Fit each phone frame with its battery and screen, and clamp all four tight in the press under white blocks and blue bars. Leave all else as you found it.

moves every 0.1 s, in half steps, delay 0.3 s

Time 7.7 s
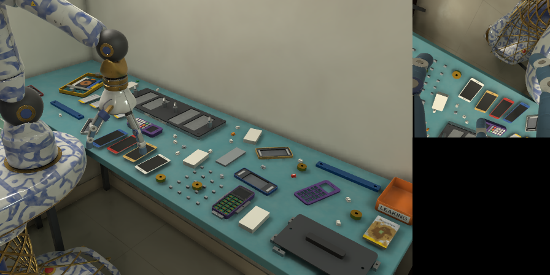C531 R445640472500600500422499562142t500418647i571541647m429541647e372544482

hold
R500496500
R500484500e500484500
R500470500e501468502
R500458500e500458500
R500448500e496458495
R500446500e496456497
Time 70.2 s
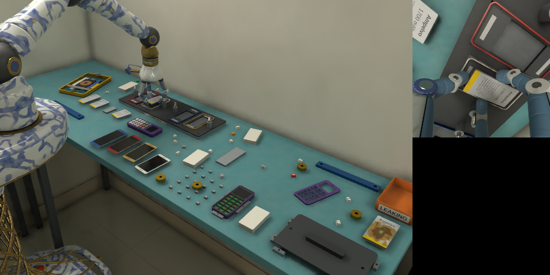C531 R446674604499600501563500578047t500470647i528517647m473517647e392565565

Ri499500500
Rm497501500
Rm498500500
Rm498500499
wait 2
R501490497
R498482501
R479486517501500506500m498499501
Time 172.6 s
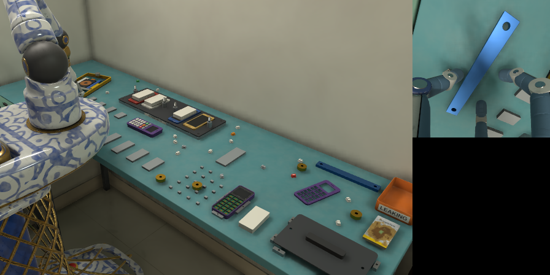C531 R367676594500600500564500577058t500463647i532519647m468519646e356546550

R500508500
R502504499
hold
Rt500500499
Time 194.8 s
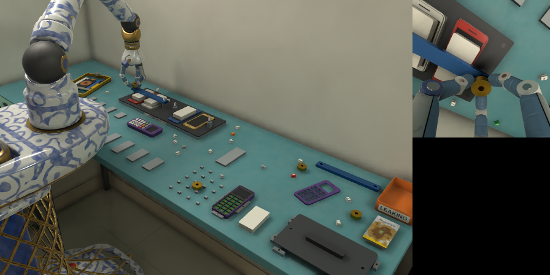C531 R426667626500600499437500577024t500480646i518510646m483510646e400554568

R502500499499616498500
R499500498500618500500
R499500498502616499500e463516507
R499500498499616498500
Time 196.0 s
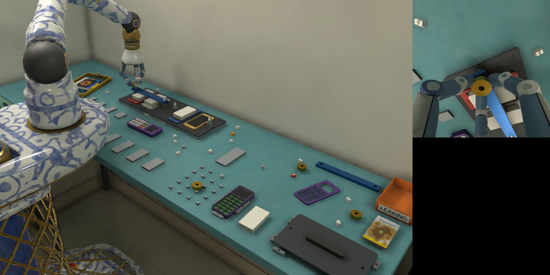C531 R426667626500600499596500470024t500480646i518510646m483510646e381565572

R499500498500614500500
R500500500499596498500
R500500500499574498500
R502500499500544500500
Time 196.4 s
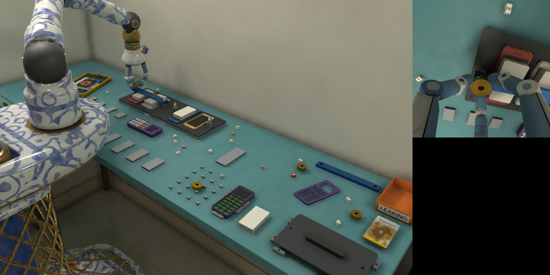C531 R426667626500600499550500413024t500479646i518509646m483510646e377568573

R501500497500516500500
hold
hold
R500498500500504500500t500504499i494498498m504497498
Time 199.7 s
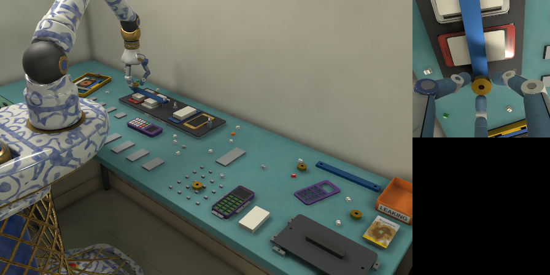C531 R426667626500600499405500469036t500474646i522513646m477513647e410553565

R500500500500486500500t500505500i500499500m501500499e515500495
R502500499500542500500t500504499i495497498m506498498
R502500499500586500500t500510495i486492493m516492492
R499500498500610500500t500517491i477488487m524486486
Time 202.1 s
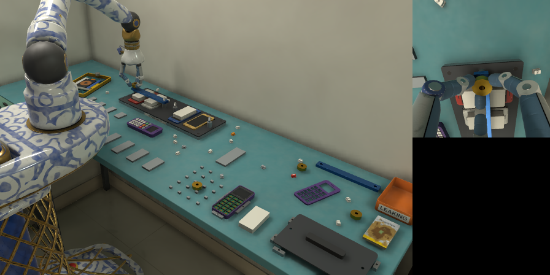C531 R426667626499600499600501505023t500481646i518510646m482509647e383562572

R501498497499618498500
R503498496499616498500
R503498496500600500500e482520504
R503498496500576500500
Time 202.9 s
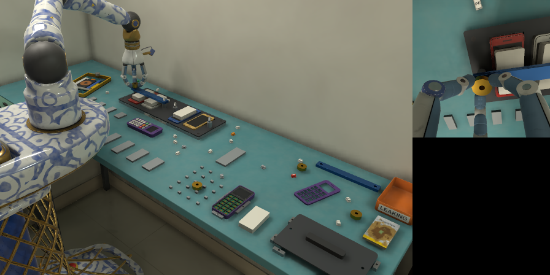C531 R426667627500600499513500401023t500481646i518510646m482508647e376570573

Rt500514493i480492490m520492490
R501498497498502501500t500505498i493497497m507497497
Rt500499500i501500500m499500500
R501498497500472500500t500499500i501500500m499500500
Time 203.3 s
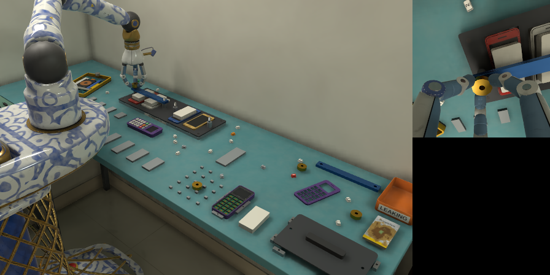C531 R426667627500600500506500400023t500481646i518510646m482508647e375570573

R501500497500436500500t500499500i501501500m499500500
R501500497500406500500t500498500i501501500m499501500e512484497
R500500500500390500500t500496500i504502500m496503500
R499500498500382500500t500495499i503502499m497503499
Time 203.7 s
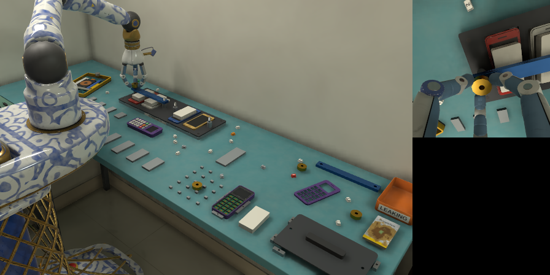C531 R426667626500600499512499401028t500479647i520511647m480509647e376570573

R500498500501382502500i502501500
R500498500499380503500t500499500m500502500e524480495
R500498500498380501500
R500500500500380500500
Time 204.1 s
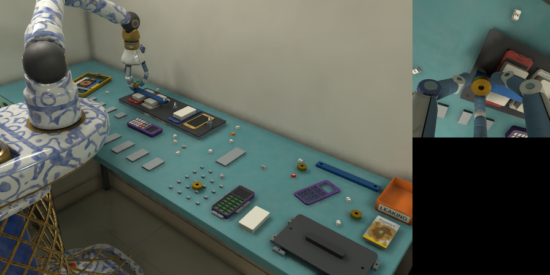C531 R426667626500600499583499445035t500474646i522513646m477511647e381564572

R500500500501382502500
R502498499501382502500e528482493
R500498500500380500500
R500498500500382500500
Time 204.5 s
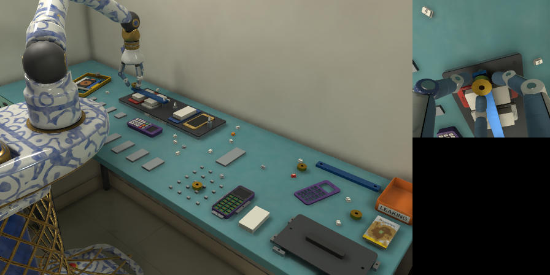C531 R426667626500600499598500519037t500474647i523513647m477513647e385561571

R502500499498382501500
R502500499498382501500
R500500500501382502500e531488494
R500498500501380502500
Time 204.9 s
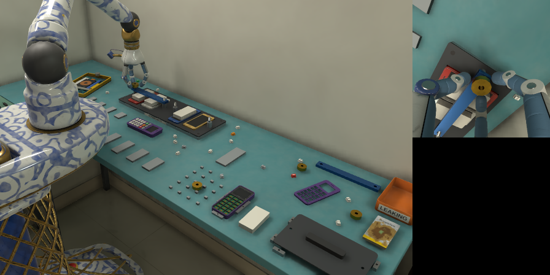C531 R426667626500600499539500592036t500474647i523513647m477513647e393556569

R500498500500382500500
R500500500500382500500
R500500500498382501500
R501498502500380500500
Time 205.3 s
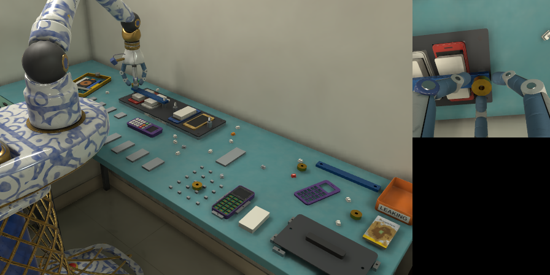C531 R426667626500600500465500594036t500474647i523513647m477513647e398554568

R500498500500382500500e531496492
R500500500500382500500
R500500500500382500500t500503500i497499500m503498500
R502500499500382500500t500505500i495498500m505497500
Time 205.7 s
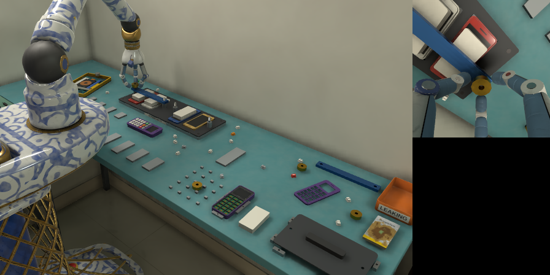C531 R426667626500600499406500533036t500474647i523513647m477513647e406553566

R501500497498384501500t500505500i495497500m505497500e532502493
R500500500498400501500t500505500i495497500m505497500
R500500500501428502500t500505500i495497500m501500500
R500500500501486502500t500504498i495496497m506497497
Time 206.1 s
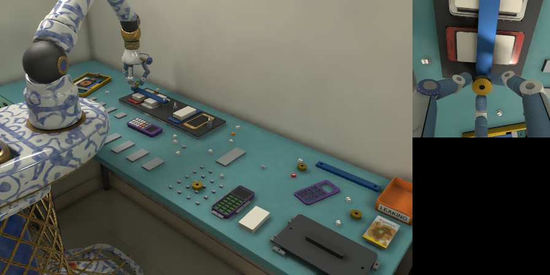C531 R426667626500600499414500449031t500477647i521512647m480512647e414553564

R500500500500544500500t500510495i486490492m516492492
R500500500500586500500t500517491i478486486m524487486
R500498500502608499500t500519490i475487484m524486484e461496507
R500498500500618500500m523486485
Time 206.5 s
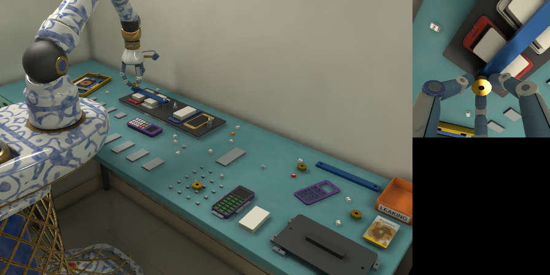C531 R426667626500600499443499418025t500480647i518510647m482510647e417553564

R500498500499620498500t500518491
R500498500499618498500m522485486
R499498498500618500500
R499498498500618500500e462504509
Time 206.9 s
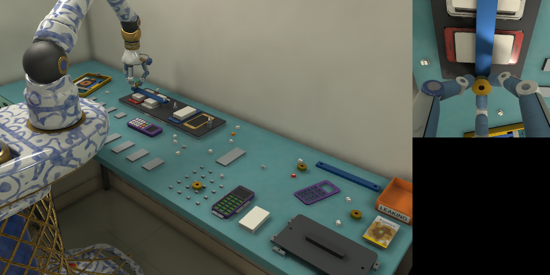C531 R426667626500600499402499482023t500481646i518509646m484510646e409553566

R500498500500618500500
R500498500499618498500
R500498500499618498500
R500498500500618500500
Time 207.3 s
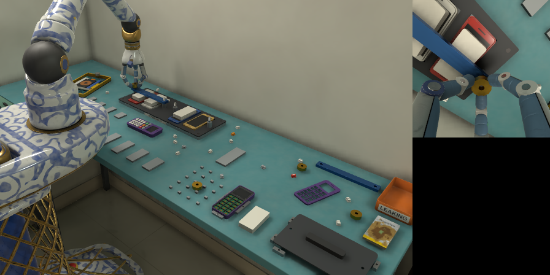C531 R426667626500600499417500555023t500481646i517509646m483510646e404553567

R500498500502620499500e461512507
R500498500501618497500
R499498498499618498500
R500498500500618500500
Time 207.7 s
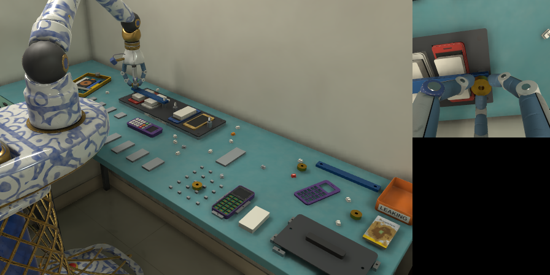C531 R426667626499600499499501600023t500481646i517509646m483509646e395556569

R500498500500618500500
R500498500499620498500e466520508
R500498500499618498500
R499498498501618497500
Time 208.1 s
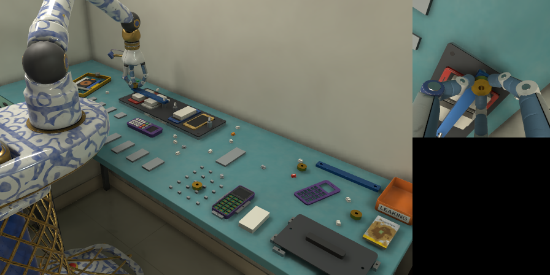C531 R426667626500600499568501573023t500481646i517509646m483509646e390558570

R501498497502620499500
R502498499500620500500e471524505
R502498499499620498500
R499498498499618498500i476489486
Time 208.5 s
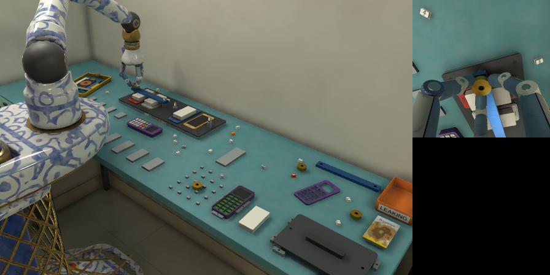C531 R426667626500600499600500495023t500481646i517510646m483509646e383563572

R499498498499616498500
R499498498499600498500
R499498498499578498500e483516502
R501498497502544499500
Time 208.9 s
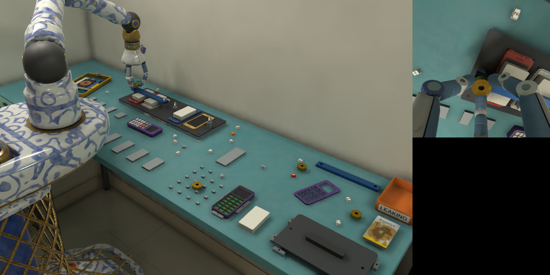C531 R426667626500600499560499420023t500481646i517510646m483509646e378567573

hold
R499498498500502500500t500513494i482492491m516490491
Rt500515493i480491489m518489489
Rt500517491i478489487m521487487
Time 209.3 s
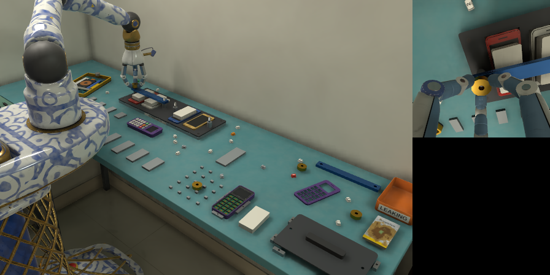C531 R426667626500600499507499400023t500481646i517510646m483509646e375570573

Rt500513494i482491491m517490491
R502498499500502500500t500505498i494497497m506496497
Rt500499500i501500500m499500500
R500498500500472500500t500499500i501501500m499501500
R500498500500436500500t500498500i501501500m499501500
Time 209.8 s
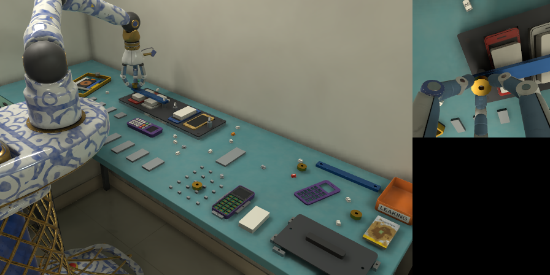C531 R426667626500600499505499400024t500480646i517510646m482509647e375570573

R500500500500406500500t500498500i502501500m499501500e514486498
R499500498498392501500t500496500i504502500m497503500
R499500498498382501500
R502498499501382502500e522478496
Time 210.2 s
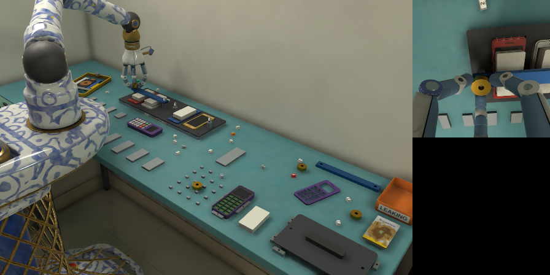C531 R426667626500600499544499410029t500477647i519511647m480511647e377568573

R500498500501380502500
R500498500501382502500
R500500500501382502500
R500500500500382500500e526482494
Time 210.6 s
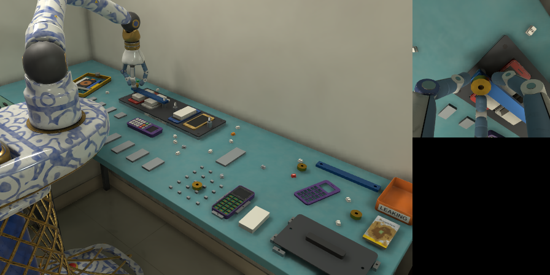C531 R426667626500600499597500475036t500474647i523513647m477513647e382564572

R500498500500380500500
R500498500498380501500
R500498500498382501500e529484495
R500500500501382502500
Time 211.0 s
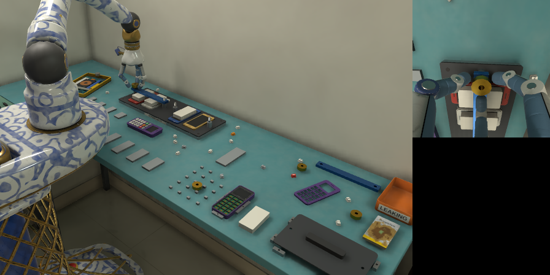C531 R426667626500600500587500549037t500474647i523513647m477513647e386560571

R499500498501380502500
R502500499500380500500e531488492
R500500500500382500500
R501498502498382501500
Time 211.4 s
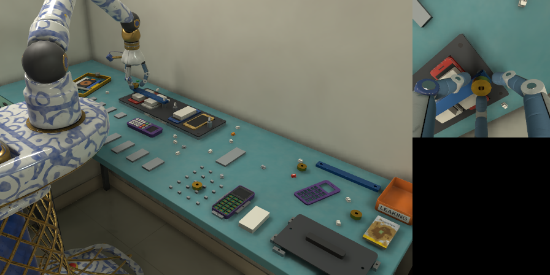C531 R426667626500600500507500600037t500474647i523513647m477513647e395556569

R500498500498384501500
R500500500500382500500e530494492
R500500500501380502500
R502498499501382502500
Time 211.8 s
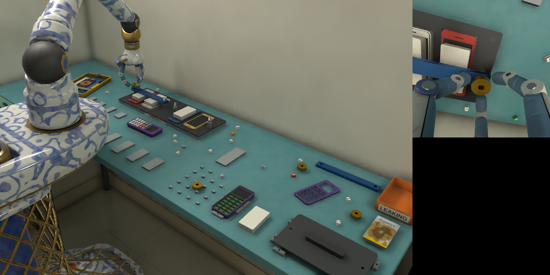C531 R426667626500600499437501577037t500474647i523513647m477513647e400554568

R502498499500382500500
R500500500500382500500t500503500i497498500m503498500e531498494
R498500501500382500500t500505500i495497500m505497500
R500500500500386500500t500505500m505497500
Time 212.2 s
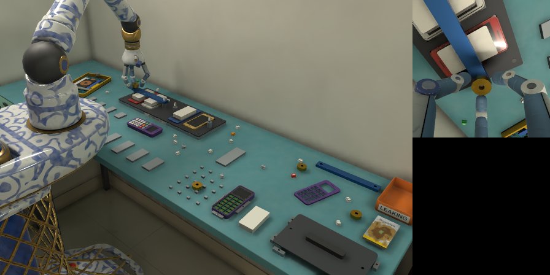C531 R426667626500600499400500501037t500474647i523513647m477513647e408553566

R502500499500402500500t500505500i495497500m505497500
R500500500500428500500t500503500i499499499m501499499
R500500500500484500500t500507497i490494495m511495495
R500500500500542500500t500513493i482489489m520490488
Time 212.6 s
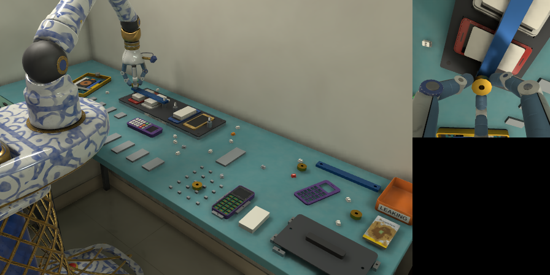C531 R426667626500600499439500421027t500479647i519511647m481510648e416553564

R500498500500586500500t500518490i476485485m526486484e470498508
R499498498500610500500
R499498498500618500500i476487485m524486485
R499498498500618500500i476488486
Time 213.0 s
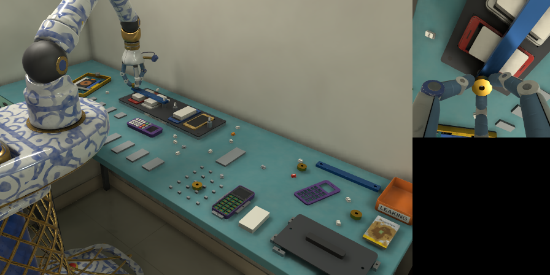C531 R426668626500600499432499427024t500481646i518510646m483510646e417553564

R499498498500620500500m523487486e460502508
R499498498500618500500
R499496498499618498500
R499498498499618498500
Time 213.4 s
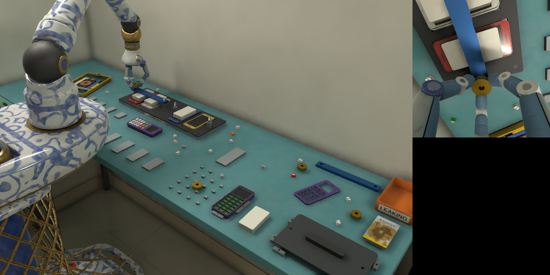C531 R426668626500600499400500504023t500481646i518509646m483510646e410553566

R500498500500618500500
R500498500500620500500e462510509
R499498498500618500500
R500498500499618498500
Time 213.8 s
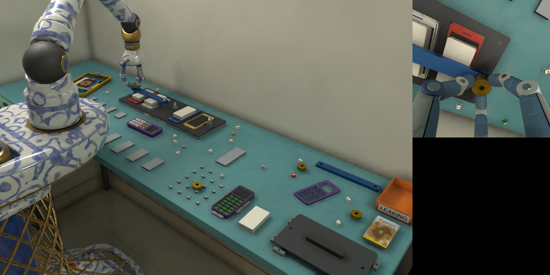C531 R426668626500600499439501579023t500481646i518510646m483510646e402554568

R500498500499618498500
R500498500499618498500i476489486
R500498500502618499500e463516507
R500498500502618499500
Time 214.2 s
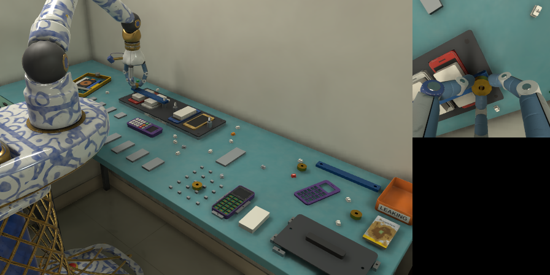C531 R426668626500600499521501598023t500481646i518509646m483510646e395556569

R500498500499618498500
R500498500499618498500
R500498500499620498500
R502498499500620500500e471522505
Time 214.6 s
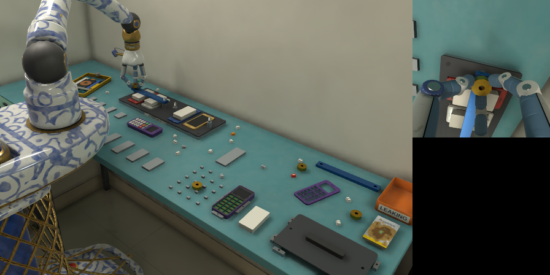C531 R426668626500600499593501537023t500481646i517510646m483509646e386561571

R502498499502618499500
R502498499501618497500
R502498499499620498500
R502498499499618498500
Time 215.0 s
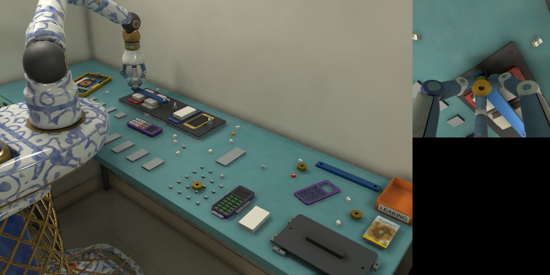C531 R426668626499600499593500463023t500481646i517510646m483509646e382564572

R502498499500600500500e479524503
R502498499500578500500
R502498499499544498500
R501498497499516498500m525488485
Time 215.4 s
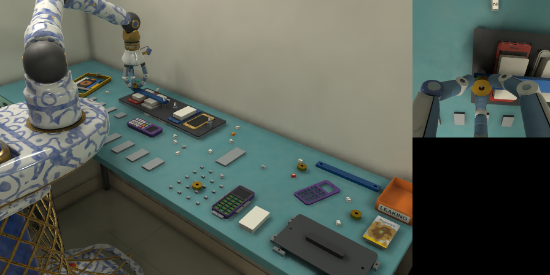C531 R426668626500600499526499403023t500481646i517510646m483509646e376570573

R501498497500502500500
hold
R501498497500500500500t500513494i482491491m519490490
R500498500500504500500t500505498i494497497m507497497
